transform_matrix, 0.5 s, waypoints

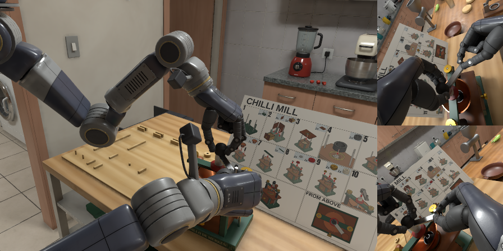R 524 -62 1082, 39 85 -37, 91 -41 0, 0, tips 16 39 124, 16 56 125, 7 45 62, -10 43 56, -22 42 51. L 527 16 1101, 0 0 -100, -87 50 1, 19, tips 18 -30 124, 24 -63 124, 6 -64 124, -10 -41 58, -21 -40 53. Base. Camera 270 -473 1392, 31 86 -40, 94 -33 3
right matrix: 0.149 0.911 0.385 0.524 0.335 -0.413 0.847 -0.062 0.930 0.003 -0.367 1.082; gripper: 0.000; thumb: 0.016 0.039 0.124; index: 0.016 0.056 0.125; middle: 0.007 0.045 0.062; ring: -0.010 0.043 0.056; little: -0.022 0.042 0.051
left matrix: -0.496 -0.868 -0.005 0.527 -0.868 0.496 0.002 0.016 0.001 0.005 -1.000 1.101; gripper: 0.019; thumb: 0.018 -0.030 0.124; index: 0.024 -0.063 0.124; middle: 0.006 -0.064 0.124; ring: -0.010 -0.041 0.058; little: -0.021 -0.040 0.053
base: 0.000 0.000 0.000

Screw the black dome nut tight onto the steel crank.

right matrix: 0.153 0.912 0.381 0.525 0.344 -0.411 0.844 -0.061 0.926 0.002 -0.377 1.077; thumb: 0.012 0.056 0.117; index: 0.020 0.035 0.115; little: -0.021 0.042 0.051
left matrix: -0.999 0.048 0.006 0.529 0.048 0.999 -0.003 0.016 -0.006 -0.003 -1.000 1.101; gripper: 0.005; thumb: 0.014 -0.039 0.121; index: 0.023 -0.060 0.124; middle: 0.006 -0.061 0.123; ring: -0.010 -0.042 0.057; little: -0.021 -0.041 0.052
base: 0.001 0.000 0.000
